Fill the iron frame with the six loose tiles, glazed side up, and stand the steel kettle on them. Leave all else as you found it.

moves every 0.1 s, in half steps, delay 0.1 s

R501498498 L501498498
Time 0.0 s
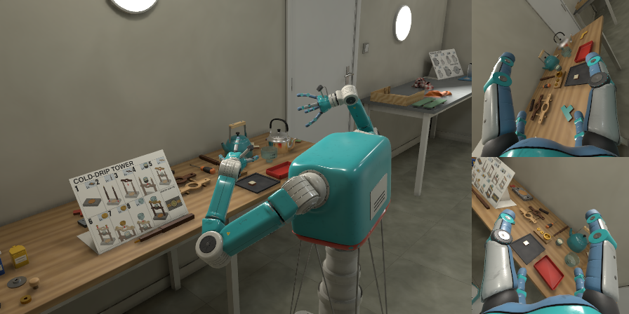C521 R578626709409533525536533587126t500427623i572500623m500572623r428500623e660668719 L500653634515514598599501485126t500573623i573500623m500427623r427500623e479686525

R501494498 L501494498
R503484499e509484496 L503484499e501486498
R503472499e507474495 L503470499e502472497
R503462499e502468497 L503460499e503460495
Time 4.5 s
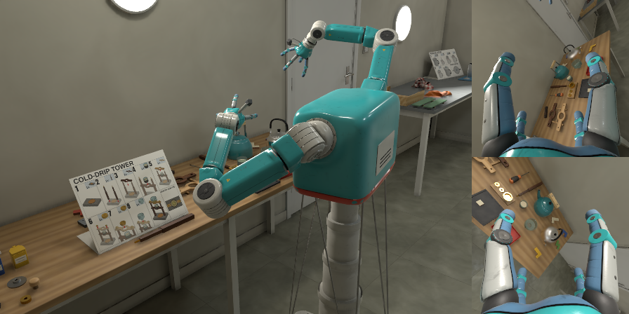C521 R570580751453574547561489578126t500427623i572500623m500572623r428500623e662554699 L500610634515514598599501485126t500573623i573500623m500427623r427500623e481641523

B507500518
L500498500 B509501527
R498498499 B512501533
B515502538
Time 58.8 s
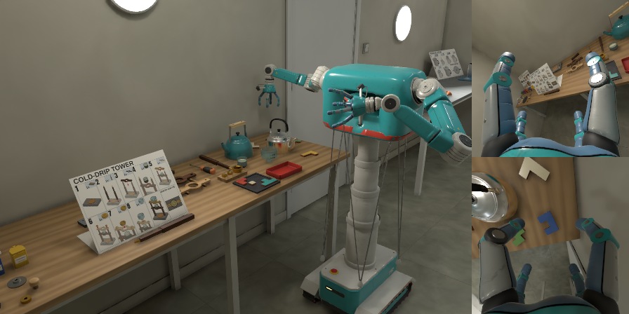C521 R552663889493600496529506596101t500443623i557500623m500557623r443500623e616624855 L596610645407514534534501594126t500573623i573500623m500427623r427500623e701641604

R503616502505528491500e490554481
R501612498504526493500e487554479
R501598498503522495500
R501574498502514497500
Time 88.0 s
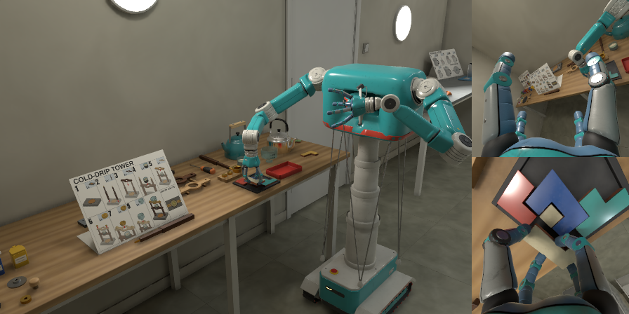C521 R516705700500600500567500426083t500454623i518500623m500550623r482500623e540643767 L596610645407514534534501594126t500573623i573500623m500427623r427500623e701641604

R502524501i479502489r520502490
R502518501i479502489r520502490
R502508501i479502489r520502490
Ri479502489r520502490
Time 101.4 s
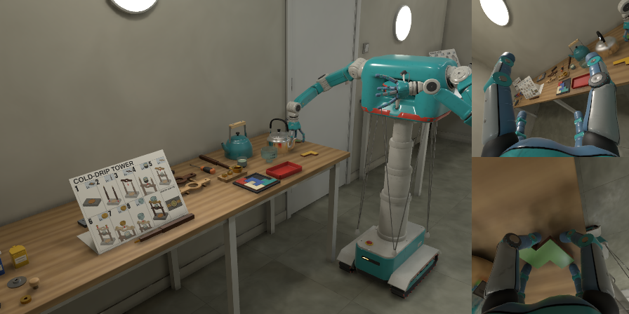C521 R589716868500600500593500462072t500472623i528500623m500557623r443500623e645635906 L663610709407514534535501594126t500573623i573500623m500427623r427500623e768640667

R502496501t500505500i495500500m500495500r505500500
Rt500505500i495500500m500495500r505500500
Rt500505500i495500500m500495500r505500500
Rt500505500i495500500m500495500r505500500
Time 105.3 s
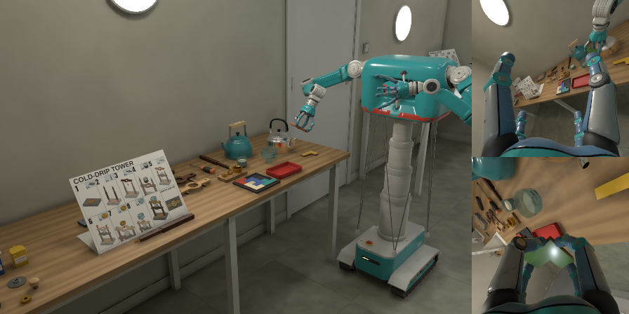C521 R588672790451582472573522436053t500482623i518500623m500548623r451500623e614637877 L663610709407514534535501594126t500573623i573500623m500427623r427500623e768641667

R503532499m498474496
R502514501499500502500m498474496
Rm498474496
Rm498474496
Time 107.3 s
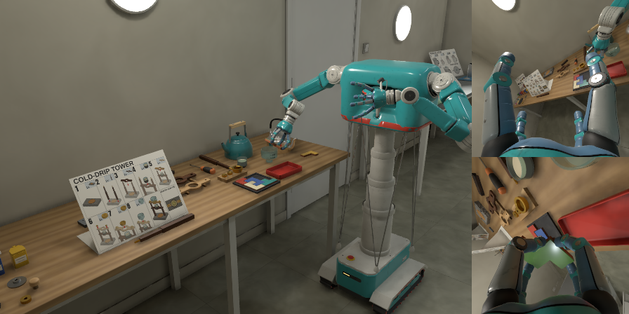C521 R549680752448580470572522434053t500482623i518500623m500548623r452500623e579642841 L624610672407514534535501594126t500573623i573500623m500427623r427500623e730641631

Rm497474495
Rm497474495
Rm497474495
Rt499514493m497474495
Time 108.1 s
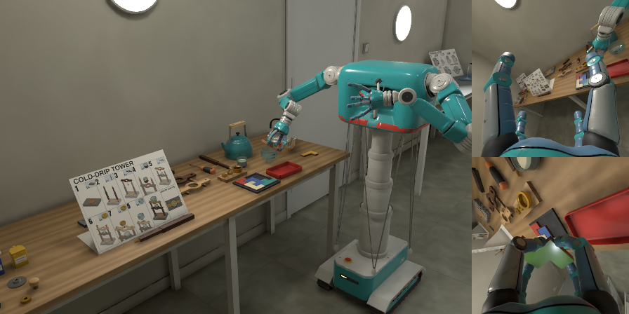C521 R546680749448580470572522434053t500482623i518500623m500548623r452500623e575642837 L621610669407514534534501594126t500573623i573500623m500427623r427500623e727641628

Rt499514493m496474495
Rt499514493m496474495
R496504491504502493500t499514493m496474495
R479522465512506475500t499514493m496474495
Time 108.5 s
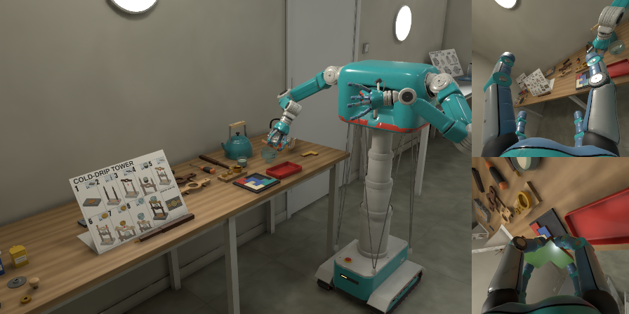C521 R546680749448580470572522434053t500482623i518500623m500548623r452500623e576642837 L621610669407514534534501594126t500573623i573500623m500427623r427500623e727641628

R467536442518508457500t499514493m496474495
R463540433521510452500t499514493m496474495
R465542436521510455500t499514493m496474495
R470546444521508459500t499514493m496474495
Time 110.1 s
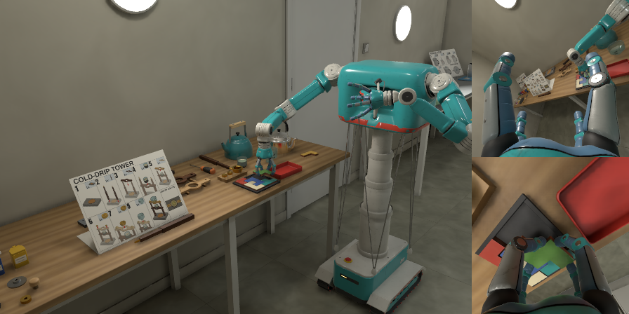C521 R533706726500600500569500428053t500482623i518500623m500548623r452500623e567647789 L621610669407514534534501594126t500573623i573500623m500427623r427500623e727641628

R502498501m496474496
R499508502t499514493m496474495
R499518502t499514493m496474495
R499518502t499514493m496474495
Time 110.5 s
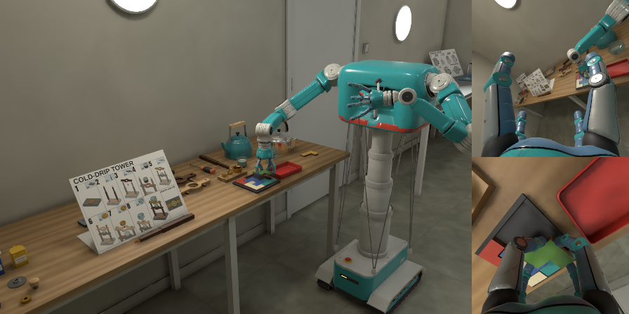C521 R533706726500600500569500428053t500482623i518500623m500548623r452500623e568647789 L621610669407514534534501594126t500573623i573500623m500427623r427500623e727641628

R499512502m496474496
Rm496474496r527500495
R502498501t499514493m496474495
Rt499514493m496474495
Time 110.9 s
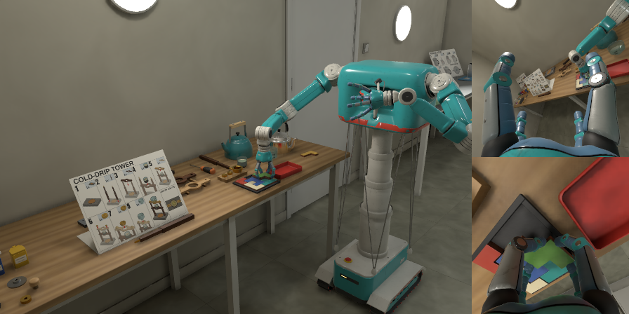C521 R533710726500600500569500428053t500482623i518500623m500548623r452500623e568648788 L621610669407514534534501594126t500573623i573500623m500427623r427500623e727641628

Rt499514493m496474495
Rt499514493m496474495
R502498501500502500500t499514493m496474495
Rt499514493m496474495
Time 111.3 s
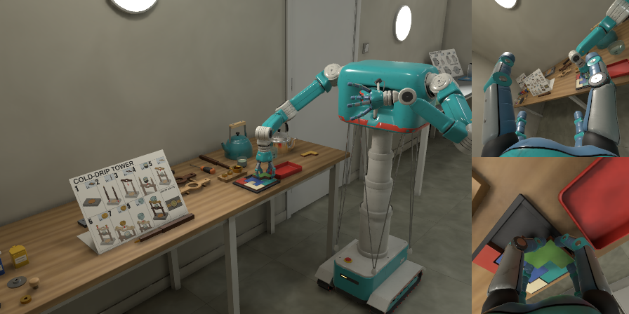C521 R533710726500600500569500428053t500482623i518500623m500548623r452500623e568648788 L621610669407514534534501594126t500573623i573500623m500427623r427500623e727641628

R502500501t499514493m496474495
R500500500t499514493m496474495
R500502500t499514493m495474495
Rt499514493m495474495
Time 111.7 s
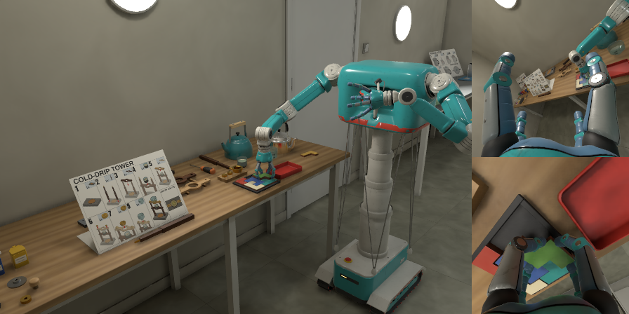C521 R533711726500600500569500427053t500482623i518500623m500548623r452500623e569648788 L621610669407514534534501594126t500573623i573500623m500427623r427500623e727641628

Rt499514493m495474495
R501498503t499514493m495474495
Rt499514493m495474495
Rt499514493m495474495r526500495
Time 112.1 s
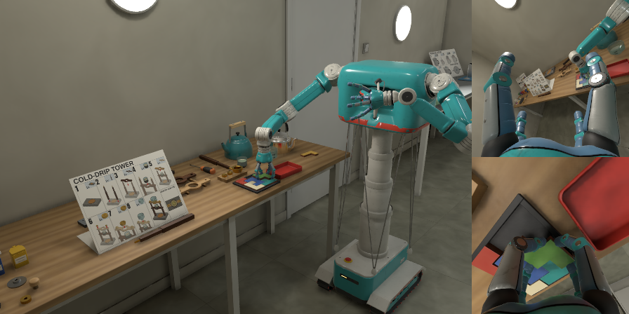C521 R533711726500600500569500427053t500482623i518500623m500548623r452500623e569648788 L621610669407514534534501594126t500573623i573500623m500427623r427500623e727641628

R502498501t499512495i484500492m497478497r522500496
Rt500505498i493500497m498491499r509500499
R502496501t500499500i501500500m500501500r499500500
Rt500498500i502500500m500502500r498500500
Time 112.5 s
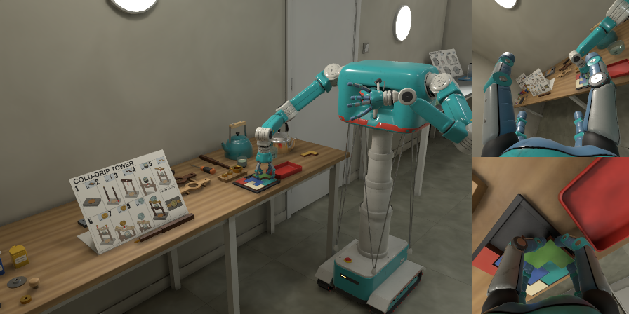C521 R533711726500600500569500427054t500482623i518500623m500548623r451500623e569648788 L621610669407514534534501594126t500573623i573500623m500427623r427500623e727641628

R502494501t500497499i503500499m500503500r497500500
R500492500t500496499i503500499m500503500r497500500
R500488500t500483500i516500500m500509500r490500500
R502466501t500473500i527500500m500517500r483500500
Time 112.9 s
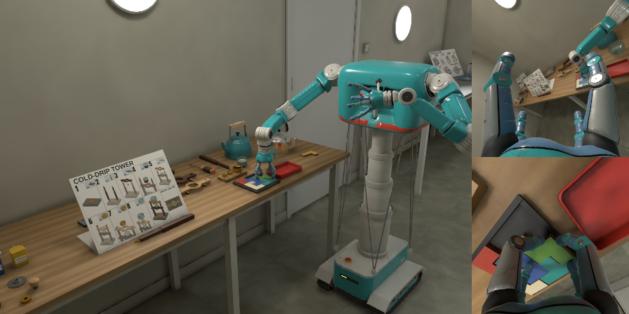C521 R533711726500600500569500427060t500478623i521500623m500551623r448500623e569648788 L621610669407514534534501594126t500573623i573500623m500427623r427500623e727641628

R502440501t500469500i532500500m500519500r481500500
R500432500i524500500
R500438500m500505500r495500500
R502454501t500497500m500498500r502500500
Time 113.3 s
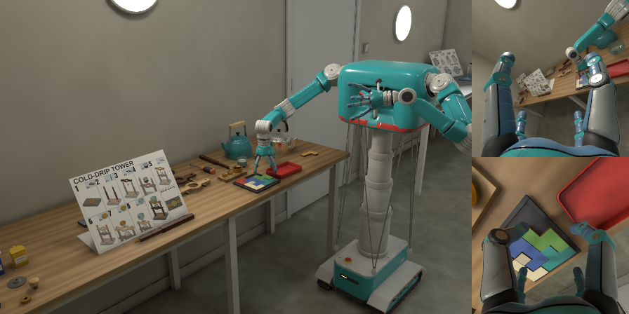C521 R533700726500600500569500427111t500447623i551500624m500571623r429500623e566645790 L621610669407514534534501594126t500573623i573500623m500427623r427500623e727641628

R502472501m500495500r505500500
R500486500500502500500m500494500r506500500
Rm500494500r506500500
R502496501m500494500r506500500
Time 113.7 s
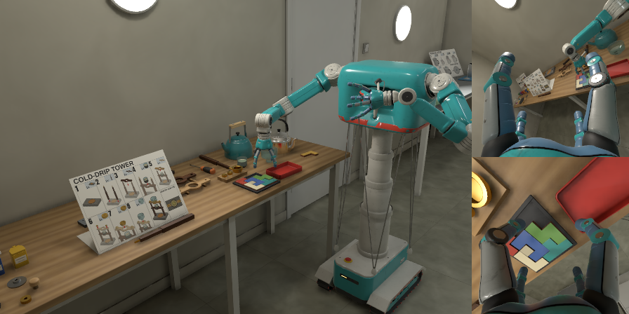C521 R533694726500600500568500427110t500444623i556500623m500567623r433500623e565642791 L621610669407514534534501594126t500573623i573500623m500427623r427500623e727641628

Rm500494500r506500500
Rm500493500r506500500
Rr506500500
Rr504500500
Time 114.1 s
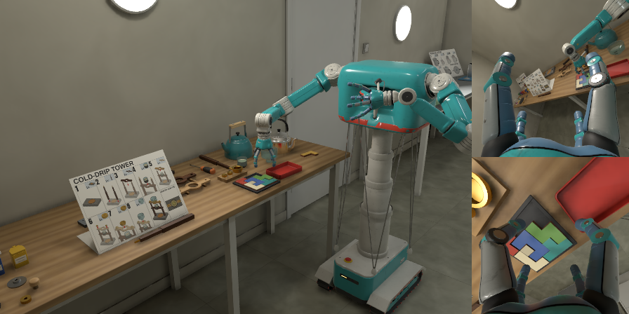C521 R533693726500600500568500427102t500444623i556500623m500560623r440500623e565642791 L621610669407514534534501594126t500573623i573500623m500427623r427500623e727641628

Rt500498500i499500500m500499500r501500500
R493504496491500492500t500503501i492500501m500492501r508500501
R484512491480500482500t500499500i501500500m500500499r500500499
R480518491476500477500m500501500r499500500
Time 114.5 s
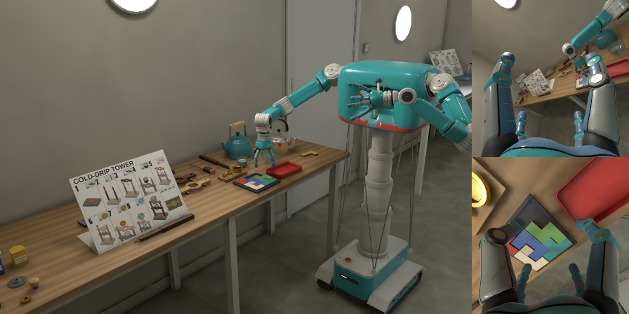C521 R532694725502600497568496427099t500444624i554500624m500556623r444500623e565642791 L621610669407514534534501594126t500573623i573500623m500427623r427500623e727641628

R481520489477500480500
R484522491480500482500
R488528493483500486500
R491530495487500490500
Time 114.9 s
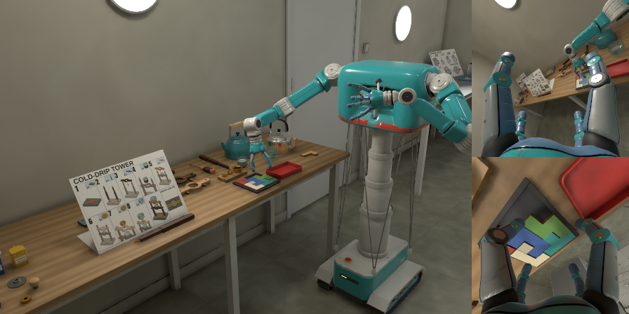C521 R528699723518596481566474430100t500443623i556500623m500556623r443500623e565643788 L621610669407514534534501594126t500573623i573500623m500427623r427500623e727641628

R495530497494500494500
R498524499
R502516501498500499500
R502512501
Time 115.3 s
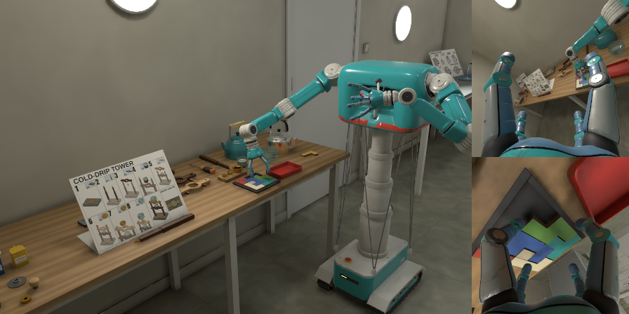C521 R527706721524594476564466431101t500443623i556500623m500557623r443500623e567643783 L621610669407514534534501594126t500573623i573500623m500427623r427500623e727641628

R501514503
R502508501
hold
hold
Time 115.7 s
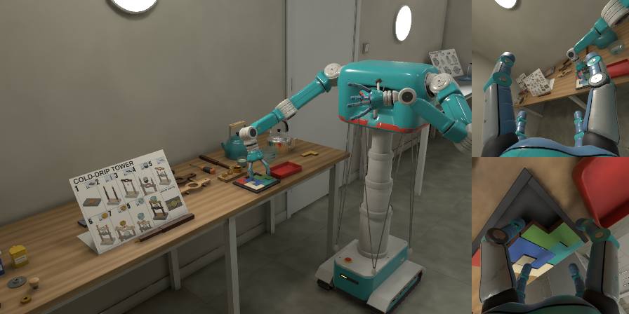C521 R527709721524594475564465432101t500443623i556500623m500557623r443500623e567644782 L621610669407514534534501594126t500573623i573500623m500427623r427500623e727641628

hold
hold
R500498500
hold
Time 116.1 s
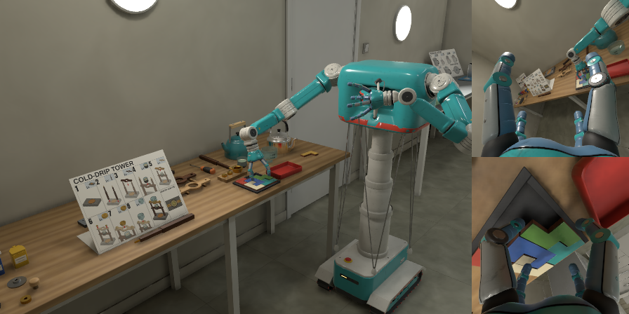C521 R527709721524594475564465432101t500443623i556500623m500557623r443500623e567644782 L621610669407514534534501594126t500573623i573500623m500427623r427500623e727641628

R500496500
hold
hold
hold
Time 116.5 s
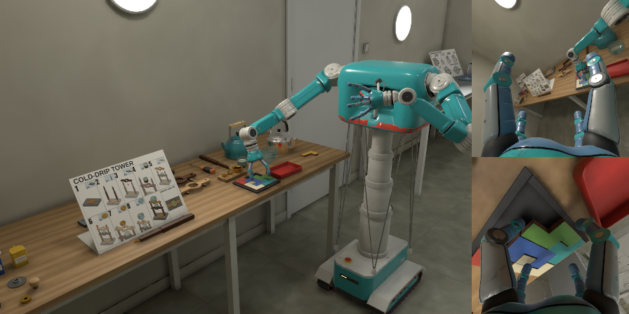C521 R527709721524594475564465431101t500443623i556500623m500557623r443500623e567644782 L621610669407514534534501594126t500573623i573500623m500427623r427500623e727641628

R504498498
R507498495
R511498493
R510498494
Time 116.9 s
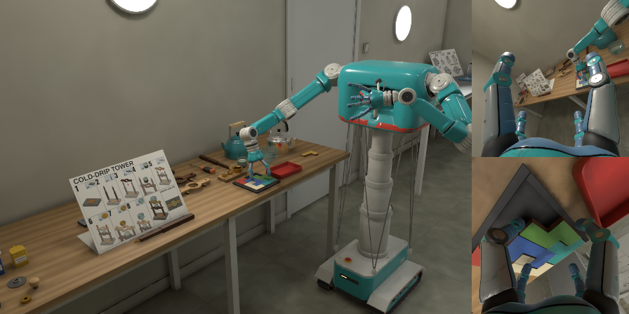C521 R527709721524594475564465431101t500443623i556500623m500557623r443500623e567644782 L621610669407514534534501594126t500573623i573500623m500427623r427500623e727641628

R509496492t500501500
R509496492
R509496492500502500500t500503500
R510498490
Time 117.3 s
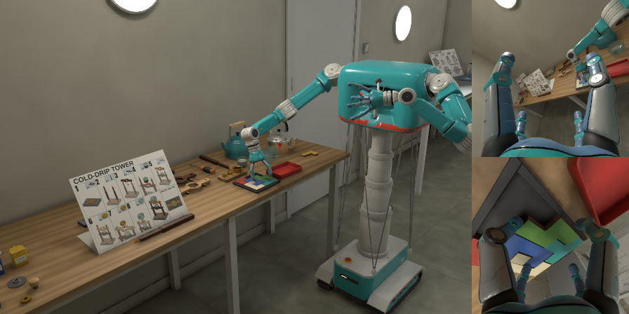C521 R529709719524594475564466431104t500439623i556500623m500557623r443500623e568645782 L621610669407514534534501594126t500573623i573500623m500427623r427500623e727641628

R511498488t500507501
R499496502t500510501
Rt500513502
Rt500512502
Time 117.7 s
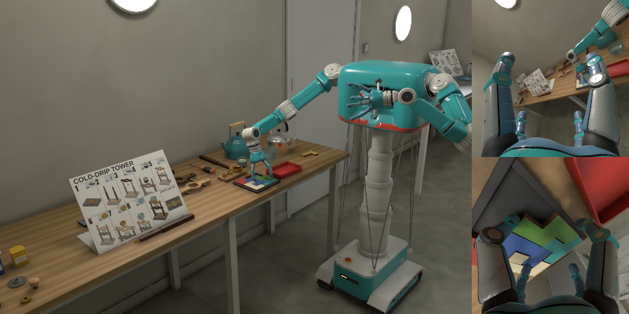C521 R529709719523594475564466431106t500437622i556500623m500557623r443500623e568645782 L621610669407514534534501594126t500573623i573500623m500427623r427500623e727641628

Rt500511501
hold
Rt500511501
R505490496499498502500
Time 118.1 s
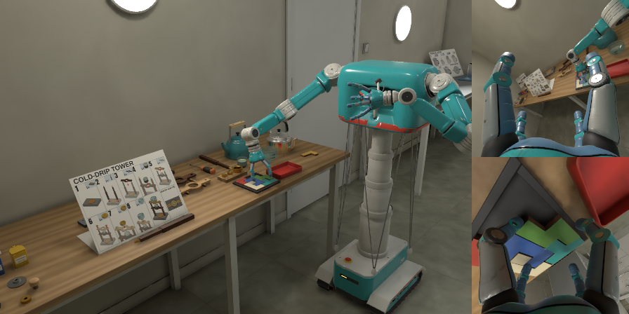C521 R529709719523594475563466430102t500441623i556500623m500557623r443500623e568645782 L621610669407514534534501594126t500573623i573500623m500427623r427500623e727641628

R504470498501498503500t500511501
R504452500502500504500
R506448501508500507500t500511500
R507452504512500511500t500508500
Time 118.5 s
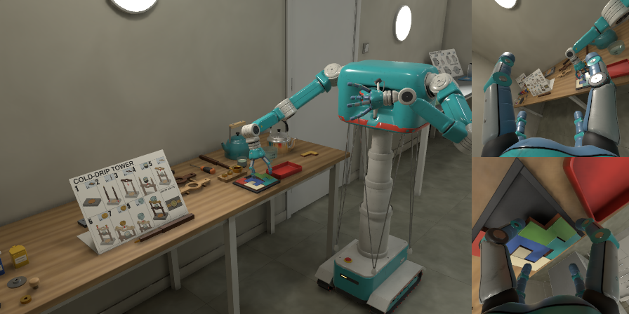C521 R529704719521595477564469430099t500445624i556500623m500557623r443500623e566644784 L621610669407514534534501594126t500573623i573500623m500427623r427500623e727641628

R507454508518500517500
R506458513521500519500t500495500
R506462510521498519500t500492500
R505470507518498517500t500492500
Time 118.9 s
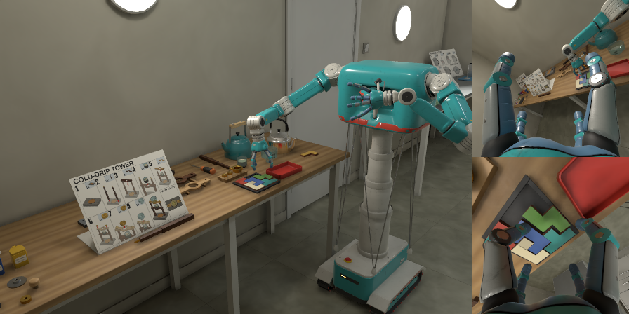C521 R530694721509599489567485427092t500451624i556500623m500557623r443500623e564641788 L621610669407514534534501594126t500573623i573500623m500427623r427500623e727641628

R503478506512500511500
R503488506508500507500
hold
hold
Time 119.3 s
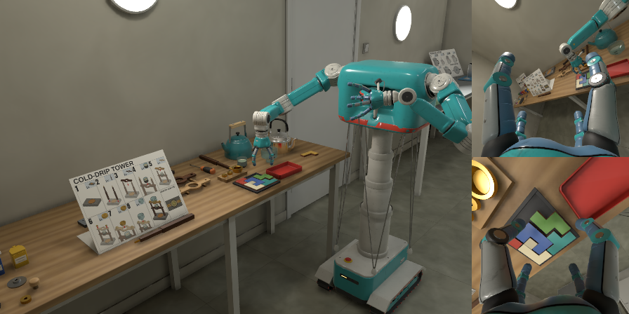C521 R530690723500600499568499427100t500444624i556500623m500557623r443500623e563639788 L621610669407514534534501594126t500573623i573500623m500427623r427500623e727641628

R499518502483504497500
R495540504467508497500
R492550509464508498500
R493548508469506498500
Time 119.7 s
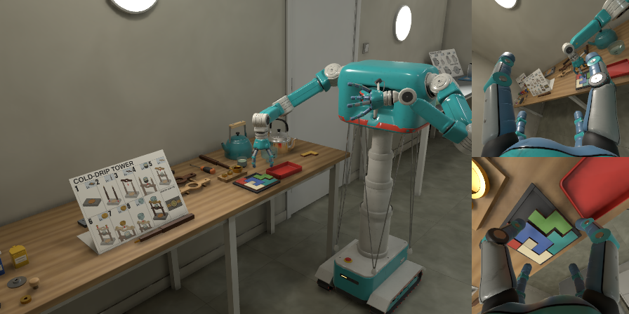C521 R530695723501599488566490426100t500444624i557500623m500557623r443500623e565642793 L621610669407514534534501594126t500573623i573500623m500427623r427500623e727641628

R495546504479504497500
R498542503488502500500
R499532502495502501500
R502520501
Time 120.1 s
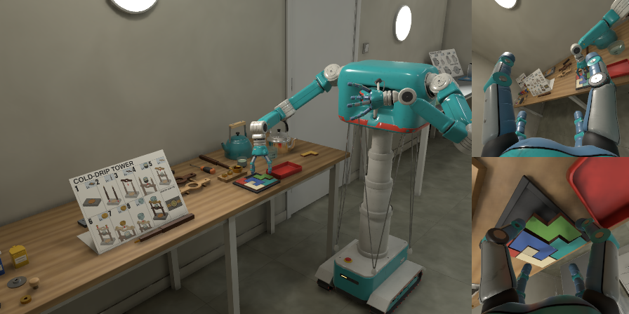C521 R528705723501596471563477426100t500444624i557500623m500557623r443500623e568649799 L621610669407514534534501594126t500573623i573500623m500427623r427500623e727641628

R502514501
R502514501
hold
hold
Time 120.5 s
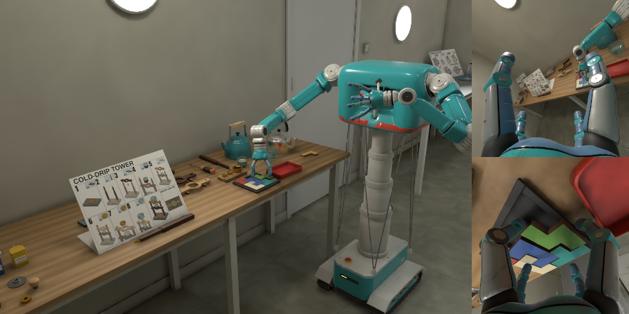C521 R528710723501596470563476426100t500444624i557500623m500557623r443500623e569650798 L621610669407514534534501594126t500573623i573500623m500427623r427500623e727641628

hold
hold
R500498500
R499498497
R498496492
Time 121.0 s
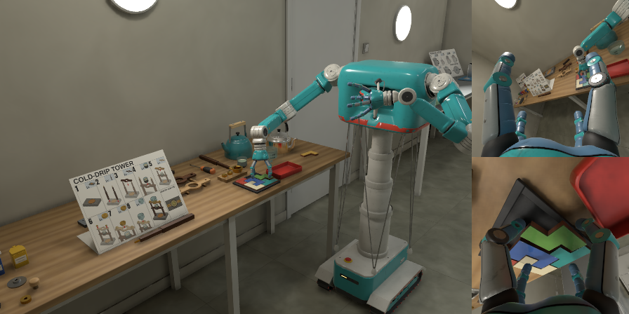C521 R528710723501596471563477426100t500444624i557500623m500557623r443500623e569650798 L621610669407514534534501594126t500573623i573500623m500427623r427500623e727641628

R497496489
R499496490
R497498494
R497498494
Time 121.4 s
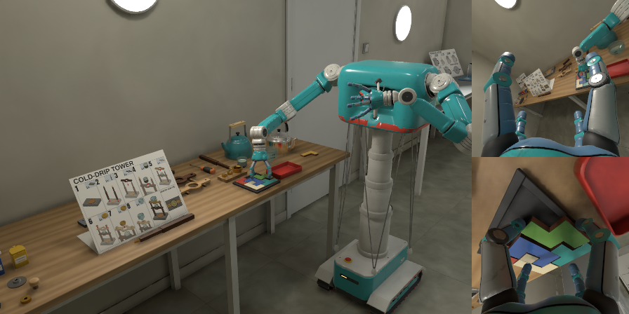C521 R528710721501596471563477426100t500444624i557500623m500557623r443500623e569650795 L621610669407514534534501594126t500573623i573500623m500427623r427500623e727641628

R497496494
R499496495
hold
hold
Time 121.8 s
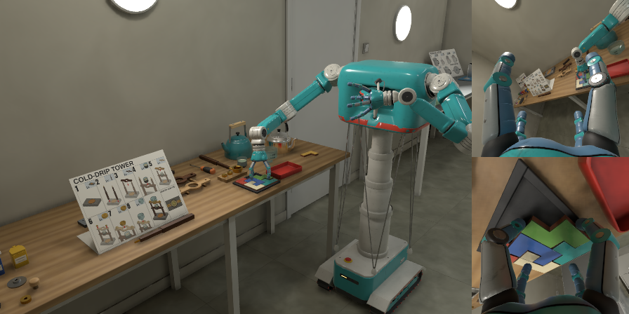C521 R527710720501596470563477426100t500444624i557500623m500557623r443500623e569649793 L621610669407514534534501594126t500573623i573500623m500427623r427500623e727641628

hold
hold
hold
R501498503
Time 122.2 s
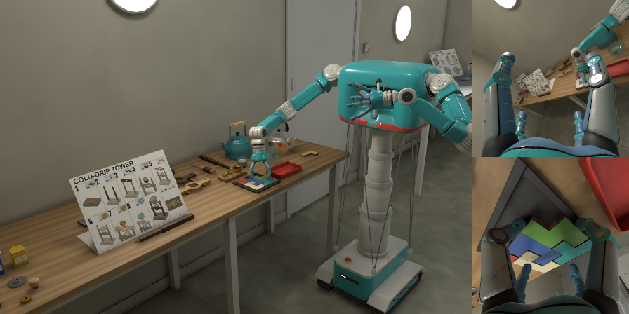C521 R527710720501596470563477426100t500444624i557500623m500557623r443500623e569649793 L621610669407514534534501594126t500573623i573500623m500427623r427500623e727641628

hold
hold
R500494504t500499500m500501500
R500482507
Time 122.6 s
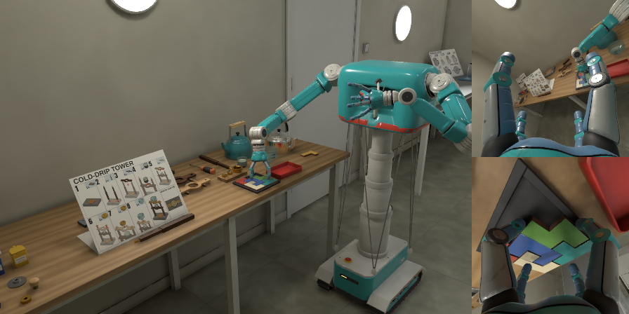C521 R527710720501596470563477426100t500444624i557500623m500557623r443500623e569649793 L621610669407514534534501594126t500573623i573500623m500427623r427500623e727641628

R502444508498500503500e493494524
R505406507498502508500
R508392514497504517500
R511394520498504524500
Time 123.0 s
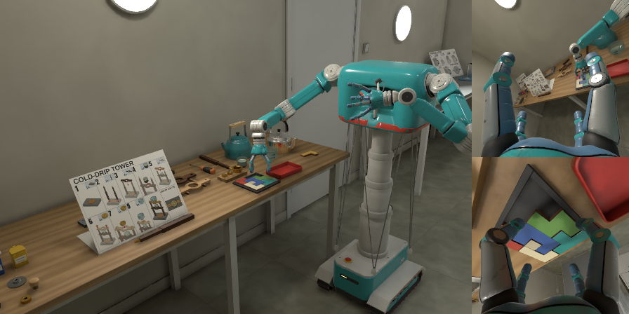C521 R527699721498595470563478426101t500443624i557500623m500557623r443500623e567647798 L621610669407514534534501594126t500573623i573500623m500427623r427500623e727641628

R515398527497504530500
R515396530495506534500
R519398532494506535500
R518402529494506535500
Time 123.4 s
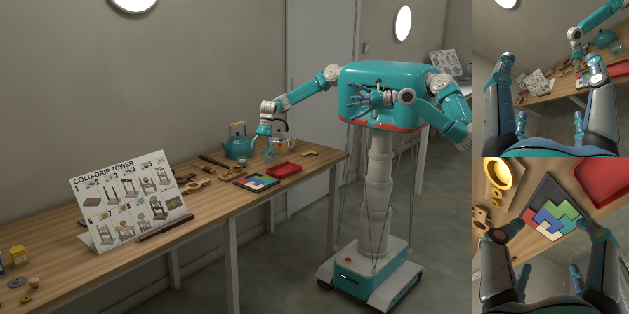C521 R530676727475591468564490424101t500443624i557500623m500557623r443500623e565642811 L621610669407514534534501594126t500573623i573500623m500427623r427500623e727641628

R516410525496506532500
R512424523496504528500
R509444517495502520500
R507466511498502512500
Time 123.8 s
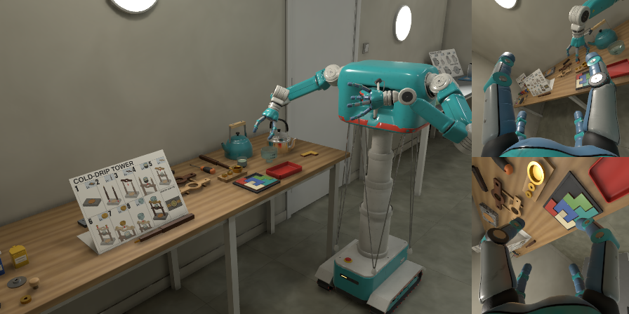C521 R533656733452581465562503421102t500443624i557500623m500557623r443500623e564636820 L621610669407514534534501594126t500573623i573500623m500427623r427500623e727641628

hold
R502494501
hold
hold
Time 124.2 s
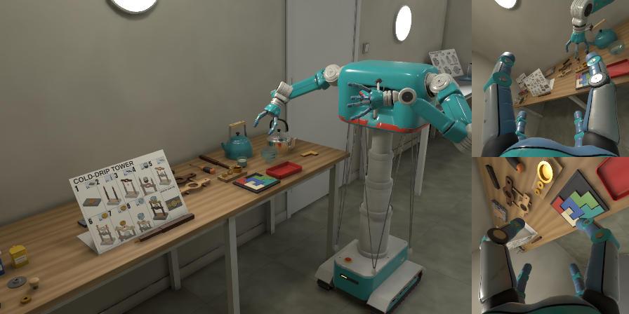C521 R533652734448578465561505421102t500443624i557500623m500557623r443500623e564634821 L621610669407514534534501594126t500573623i573500623m500427623r427500623e727641628

B497500500
B487500500
B474500500
B463500501
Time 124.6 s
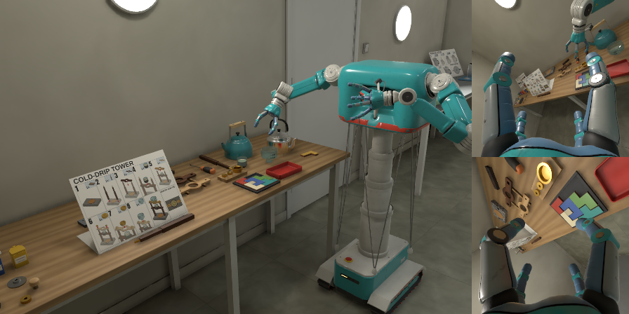C521 R534653735448578465561505421102t500443624i557500623m500557623r443500623e566634823 L622610670407514534534500594126t500573623i573500623m500427623r427500623e729641630

B453500501
B445500502
B441500502
B440500502
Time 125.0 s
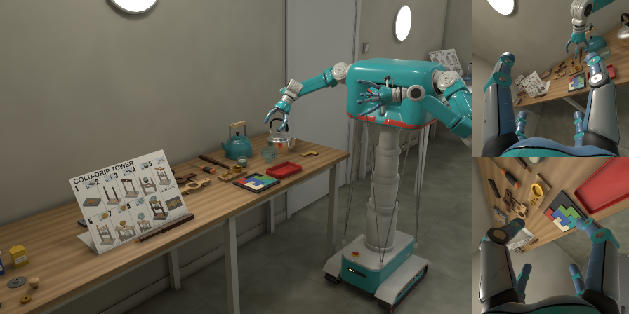C521 R550653750448578465561505421102t500443624i557500623m500557623r443500623e581634837 L638610685407514534535501594126t500573623i573500623m500427623r427500623e743641643

B442499502
B447499502
R498498499 B456500500
B467500500
